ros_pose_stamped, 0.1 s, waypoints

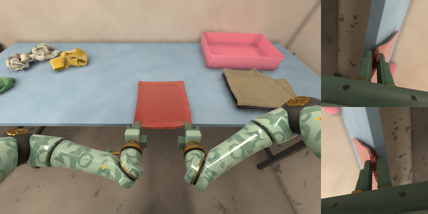R 470 -109 14, 93 -1 -37, -37 0 -93, 10. L 478 94 8, 93 1 -37, 37 -2 93, 11. Base. Head 0 50. Camera 178 0 486, 64 0 -77, 0 -100 0
right_pose: {position: {x: 0.4702, y: -0.1091, z: 0.0138}, orientation: {x: -0.582, y: 0.586, z: -0.403, w: 0.393}}
right_gripper: {position: 0.0104}
left_pose: {position: {x: 0.4779, y: 0.0941, z: 0.0080}, orientation: {x: 0.588, y: 0.581, z: 0.404, w: 0.391}}
left_gripper: {position: 0.0106}
base: {forward: 0.0000, left: 0.0000, turn_left: 0.000}
head: {pan: -0.002, tilt: 0.872}

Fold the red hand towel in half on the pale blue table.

right_pose: {position: {x: 0.4702, y: -0.1091, z: 0.0137}, orientation: {x: -0.582, y: 0.586, z: -0.403, w: 0.393}}
right_gripper: {position: 0.0054}
left_pose: {position: {x: 0.4774, y: 0.0940, z: 0.0083}, orientation: {x: 0.590, y: 0.582, z: 0.402, w: 0.390}}
left_gripper: {position: 0.0056}
base: {forward: 0.0005, left: -0.0003, turn_left: 0.000}
head: {pan: -0.002, tilt: 0.867}
